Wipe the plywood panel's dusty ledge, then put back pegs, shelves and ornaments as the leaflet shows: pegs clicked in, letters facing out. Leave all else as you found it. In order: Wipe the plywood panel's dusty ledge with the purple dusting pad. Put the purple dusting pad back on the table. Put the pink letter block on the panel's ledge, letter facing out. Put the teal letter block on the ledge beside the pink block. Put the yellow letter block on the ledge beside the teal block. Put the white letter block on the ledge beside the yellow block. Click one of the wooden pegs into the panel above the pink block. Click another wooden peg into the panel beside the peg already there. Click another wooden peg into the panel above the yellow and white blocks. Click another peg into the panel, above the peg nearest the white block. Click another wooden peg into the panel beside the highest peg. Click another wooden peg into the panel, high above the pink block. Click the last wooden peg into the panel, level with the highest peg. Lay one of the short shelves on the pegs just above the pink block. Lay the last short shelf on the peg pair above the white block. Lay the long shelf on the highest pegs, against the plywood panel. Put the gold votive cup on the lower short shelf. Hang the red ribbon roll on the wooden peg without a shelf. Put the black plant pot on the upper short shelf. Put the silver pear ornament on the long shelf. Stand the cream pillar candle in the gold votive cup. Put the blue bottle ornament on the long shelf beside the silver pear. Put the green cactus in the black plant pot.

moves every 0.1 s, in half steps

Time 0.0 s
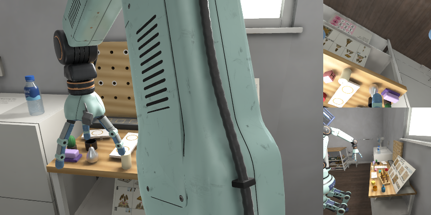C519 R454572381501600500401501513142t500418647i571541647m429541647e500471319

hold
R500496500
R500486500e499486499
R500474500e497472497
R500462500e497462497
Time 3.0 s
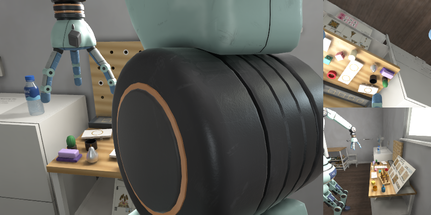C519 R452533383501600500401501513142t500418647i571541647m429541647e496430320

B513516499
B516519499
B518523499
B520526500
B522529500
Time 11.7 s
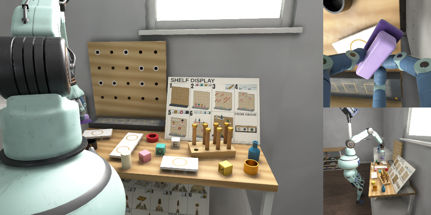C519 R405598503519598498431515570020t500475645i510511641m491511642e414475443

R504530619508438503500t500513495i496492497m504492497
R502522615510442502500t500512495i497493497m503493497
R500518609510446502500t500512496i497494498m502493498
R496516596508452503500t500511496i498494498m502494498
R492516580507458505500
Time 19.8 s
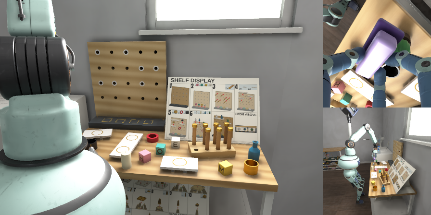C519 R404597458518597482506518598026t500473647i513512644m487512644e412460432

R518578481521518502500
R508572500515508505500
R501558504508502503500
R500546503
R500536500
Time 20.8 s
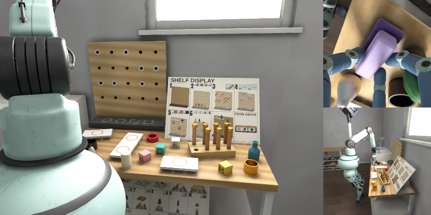C519 R406617456515599492514506599026t500473647i514512644m488512644e409472440

Rt500502499i500499500m500499500
Rt500499500i501500500m499501500
Rt500497500i503501500m497502500
Rt500495500i505502500m495502500
Rt500484500i520509502m478509502
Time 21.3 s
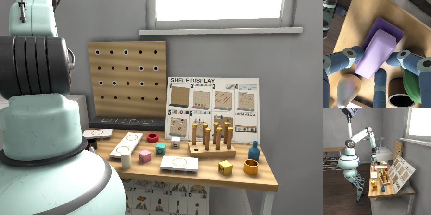C519 R406617456515599492514506599032t500470647i516514644m486514644e409472440

Rt500483499i521509502m478509502
Rt500490500i517507502m482506502
Rt500498500i509503501
hold
R500498500m498500500
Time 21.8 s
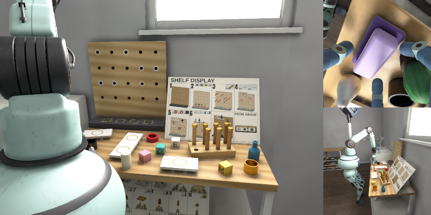C519 R406617456515599492514506599070t500456647i537522647m464521646e409472440

R497480503
R493460504
R491446505
R496442501499498499500
R513444493493486495500
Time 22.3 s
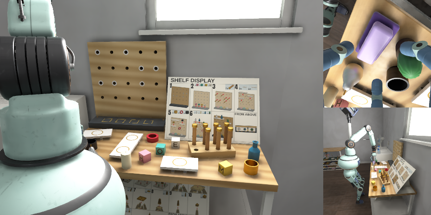C519 R404606457515599492514506599071t500456647i537522647m462521646e411463434

R536452489490470493500
R567466493488452487500
R590478504488440484500
R604484524491434481500
R609488538494432481500
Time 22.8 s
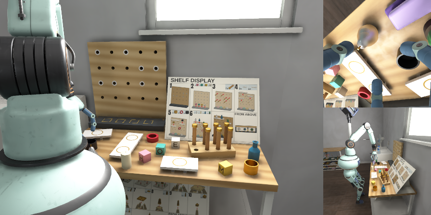C519 R424597457530595493470516594071t500456647i537522647m462521646e418457432

R609492538492430480500
R604494530490430480500
R597498520487430480500
R593502507482432481500
R588506495478434482500
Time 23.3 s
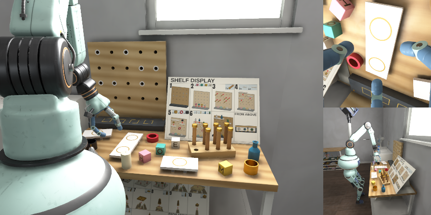C519 R451596464545589507424534556071t500456647i537522647m462522646e429457434

R581510488475434482500
R574512483472434485500
R567514479471434486500
R559518473471434489500
R551520467471434492500
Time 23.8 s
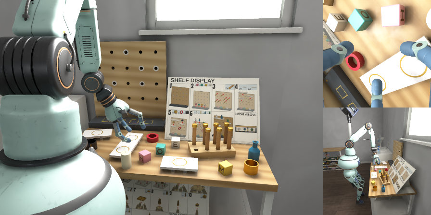C519 R471599459549586514414551491071t500456647i537522647m462522646e440459437

R540520461469438496500
R530522456470442497500
R518520464477456499500
R511514474484470501500
R505506487493486501500
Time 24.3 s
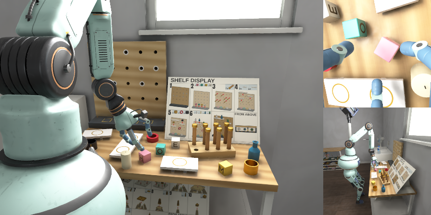C519 R478604450544589515431544443071t500456647i537522647m462521646e450462438

R500502494497496500500
hold
hold
Rt500511500i495497500m505497501
Rt500505503m505497500
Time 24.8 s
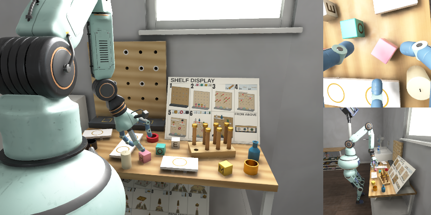C519 R478605449544589515432544441069t500458647i537522647m463521646e450462438

Rt500511500
Rt500520494m502499500
hold
Rt500519492
Rt500517490
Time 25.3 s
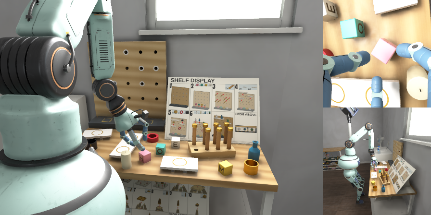C519 R478604449544589515432544441046t500483642i533519647m467519647e450462438

Rt500516491
Rt500513492
Rt500511494
Rt500510494
Rt500510494
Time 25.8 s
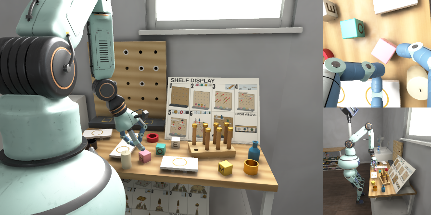C519 R478604449544589515432544441038t500505629i533519647m467519647e450462438

hold
Rt500508490
Rt500508492
Rt500508492
Rt500508492
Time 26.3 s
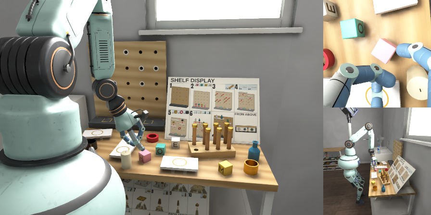C519 R478604449544589515432544441046t500518618i533519647m467519647e450462438

Rt500507491
R501502501t500506492
R504514502t500504494
R508528503499502499500t500502496
R514536503t500501497
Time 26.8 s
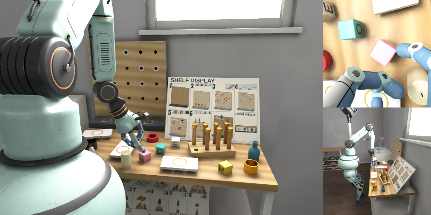C519 R479607449544589514432544441052t500526607i533519647m467519647e451465440

R517538506t500501497
R517534506t500501497
R515528505t500501497
R507516502t500500497
R501506501t500500497
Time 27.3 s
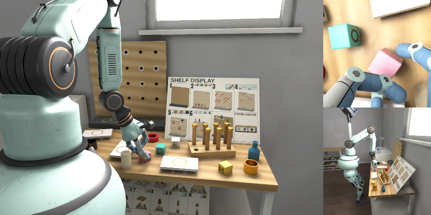C519 R483616451544589514432544441053t500527602i533519647m467519647e454473444

hold
hold
Rt500501500i495497500m505497500
Rt500501501i497498501m503498501
Rt500501502i497498501m504498501
Ri497498501m504498501
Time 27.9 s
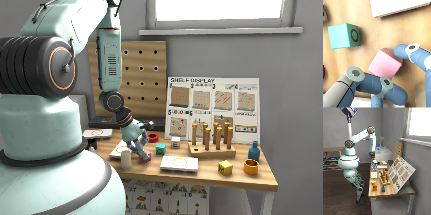C519 R483616451544589514432544441049t500528602i530517647m470517647e454473444

Ri497498501m504498501
Ri497498501m504498501
Ri496497501m504498501
Ri495497500m505497500
Ri495497500m506497500
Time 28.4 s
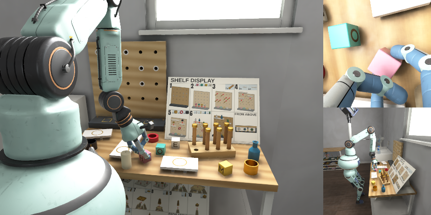C519 R483616451544589514432544441042t500529603i526514649m475514649e454473444

Ri494497499m507497499
Ri493498499
hold
R500496500
R500480500
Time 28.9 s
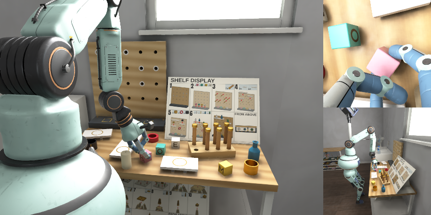C519 R483615451544588514432544441040t500529603i525513650m476512650e454473444

R500460503
R499450517500496500500
R497452538499492499500
R491466579497484494500
R485484614496478490500
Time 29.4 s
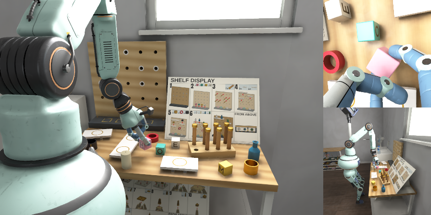C519 R482604460545588517437545437040t500529602i525513650m476512650e451463438

R476496628496474490500
R466498629498474491500
R454498627497474494500
R444498622497474497500
R436496616500474500500
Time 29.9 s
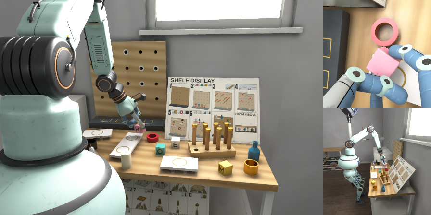C519 R472604494546585524456545422040t500529602i525513650m476512650e442470444

R430496610500474503500
R421494606501474504500
R414494598501474507500
R407494591502474509500
R402496585502474511500
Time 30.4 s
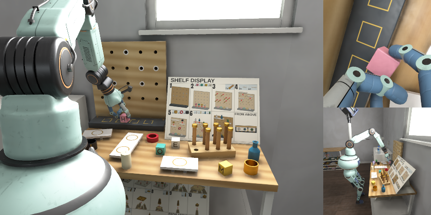C519 R450602522536587533473544414040t500529603i525513650m476512650e432479448

R396500576502474511500
R398502567502474511500
R419502548504480510500
R445500529502486509500
R474500513
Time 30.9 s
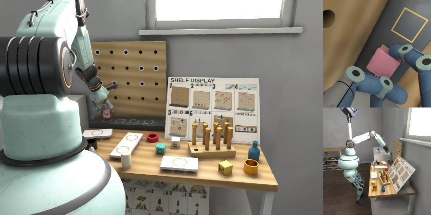C519 R426603538521589540486543411040t500529603i525513650m476512650e425487451

R493500504
hold
hold
hold
hold
R501506499501500499500
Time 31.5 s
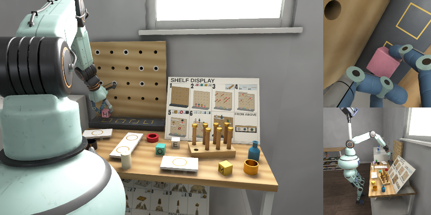C519 R425603538520589540487543411040t500529602i525513650m476512650e424487451

R501510499
R501516499501502499500
R501518499
R500522500500502497500
R500522503
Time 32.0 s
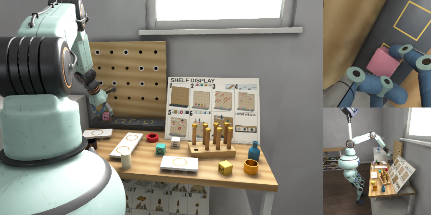C519 R426608538522589541486544411040t500529602i525513650m476512650e424490452

R500514503
hold
R501502499
hold
Ri505503500m495503500
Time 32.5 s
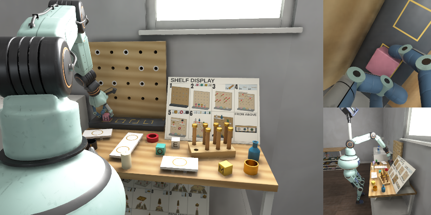C519 R426609538522589541486544411039t500529603i524512649m476511649e423492452

hold
Rm496504500
Ri504503499m496503499
Ri503503499m497503499
Ri503503499m497503499
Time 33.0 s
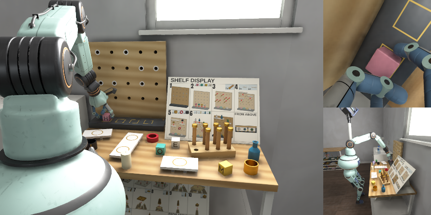C519 R426609538522589541486544411050t500529603i531517649m470516649e423492452

Ri503503499m497503499
Ri502502499m498502499
Ri501501499m499501499
Ri500500499
Rm500500499
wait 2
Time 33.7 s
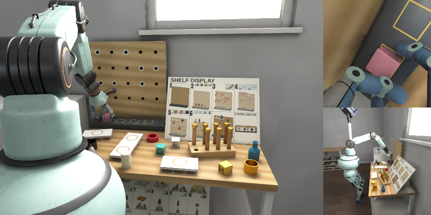C519 R426609538522589541486544411053t500529603i532519647m468518647e423492452

R496482493
R491462484
R490450477
R495452474499502501500
R517464465498518510500
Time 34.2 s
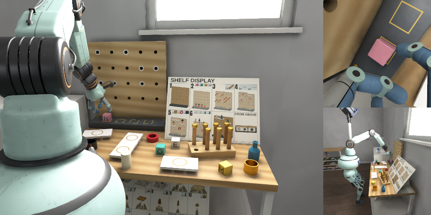C519 R424598533522589540484544412053t500529602i532519647m468518647e423482449

R543480455496538517500
R566498450496552522500
R577510451498560524500
R578514449498564524500
R576516449498566524500
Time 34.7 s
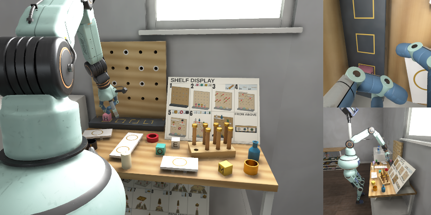C519 R443599519520594528433534434053t500529602i532519647m468518647e433474446

R574514448498566524500
R572514445499566523500
R567514446499566520500
R564512446499568520500
R562508446501566518500
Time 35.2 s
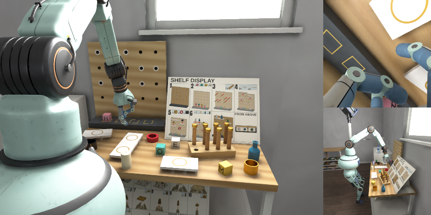C519 R461603504514597518402517488053t500529603i532519647m468518647e445471444

R560508444499566517500
R556508446499568517500
R555506444501568516500
R555504444501568513500
R552504444501568513500
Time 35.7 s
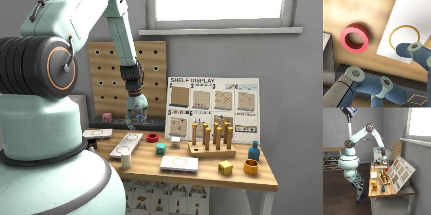C519 R476604489509599511413502549053t500529602i532519647m468518647e457467440

R549504444501568513500
R548502443501570513500
R545500442501570513500
R543500441501568510500
R542502442500568508500
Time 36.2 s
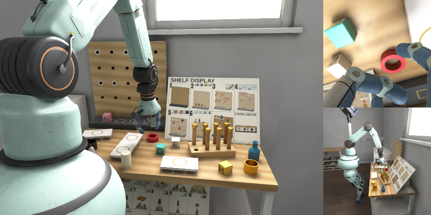C519 R488605473505600509461494592053t500529602i532519647m468518647e467464435

R539500442500568508500
R536498442500566508500
R533498445501562507500
R526500457500548506500
R515500472500532503500
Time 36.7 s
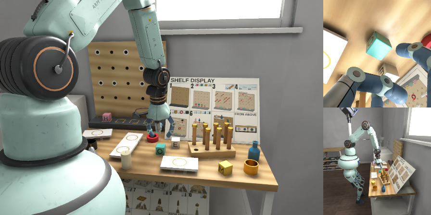C519 R496605459502600507514492599053t500529603i532519647m468518647e474462429

R508500488500516500500
R502500496
hold
hold
R499514499500500500500
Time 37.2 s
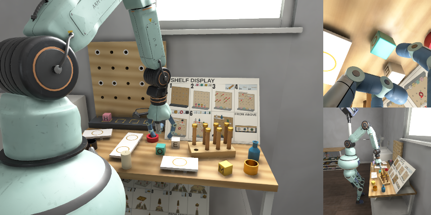C519 R497605458503600508519492598053t500529603i532519647m468518647e475461429

R499532499
R499542501
R500542503
R500538503
R500534503
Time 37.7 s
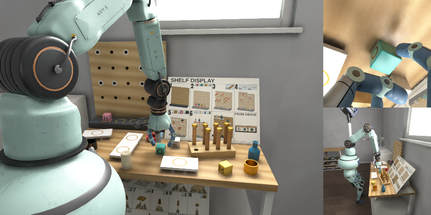C519 R496615459503600507519492598053t500529602i532519647m468518647e478469433

R500520500
R500506500
hold
hold
Ri494497500m505497501
Ri497498501m504498501
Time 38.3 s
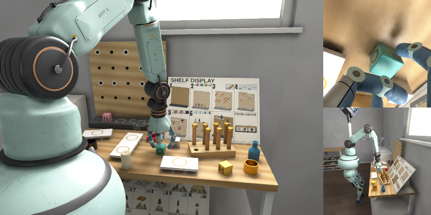C519 R496617459503600508519492598052t500529602i532518647m468518647e478471434

Ri497498501
Ri497498501m504498501
hold
Ri496498501m504498501
Ri496498500m505497500
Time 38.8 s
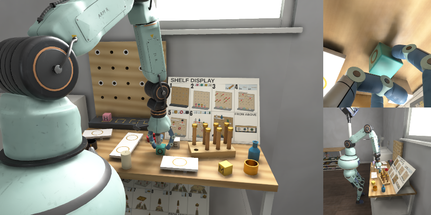C519 R496617459503600508519492598044t500529603i527515648m474515648e478471434

Ri495497500m505497500
Ri494497500m506497500
Rm506497499
Rm507498498
hold
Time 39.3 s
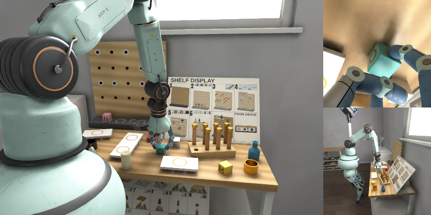C519 R496617459503600508519492598040t500529603i525513650m477512649e478471434

R500498500m506499499
R500482500
R499462501
R495448513501500501500
R490448531
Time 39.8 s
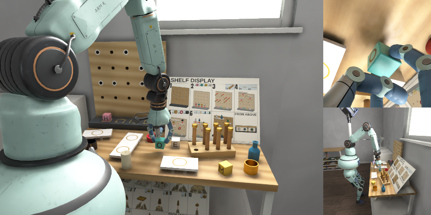C519 R496608461502600508519492598040t500529602i525513650m477512650e476466431

R477466570500498503500
R463488605501496504500
R453498620501496504500
R448500618501496504500
R443496618503496503500
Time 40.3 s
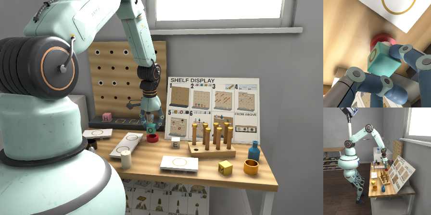C519 R485605489499600508516492598040t500529602i525513650m477512650e467469438

R439492614504498502500
R432490609506498500500
R424490603
R414492596
R406494590501498499500
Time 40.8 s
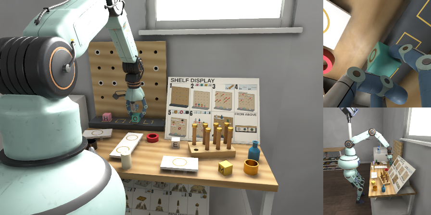C519 R464603517499599510515490598040t500529603i525513650m477512650e454480448

R404500575499500499500
R401504564497500497500
R422506542497500497500
R445506523499500499500
R473504509
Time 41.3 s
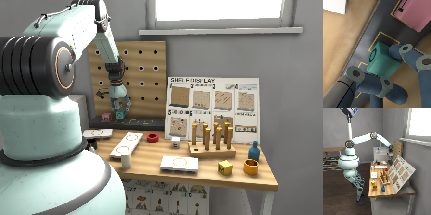C519 R444604530502600508514492599040t500529602i525513650m477512650e441492453

hold
hold
hold
R501504501499500501500
R504508504496500501500
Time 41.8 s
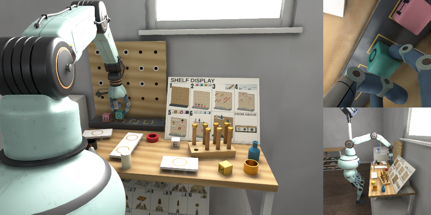C519 R444605530501600507515493599040t500529602i525513650m477512650e441492454

R504510507496500501500
R503512506496500501500
R501520504
R501526504
R503518503
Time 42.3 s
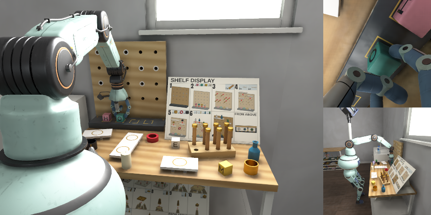C519 R444610531501600504515496599039t500529603i525513650m477512649e441499455

R501506501
hold
hold
Ri506503500m495503500
Ri505503500
Ri505503500m496502499
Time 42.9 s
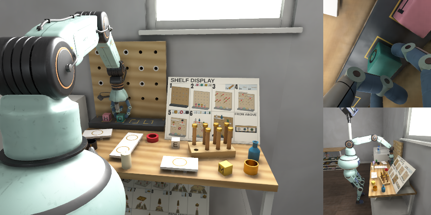C519 R445610531501600504515496599045t500529603i529515650m474514649e441500455

Ri504503499m497502499
Ri503503499m497503499
Ri503503499m497503499
Ri502503499m497503499
Ri501502499m497502499
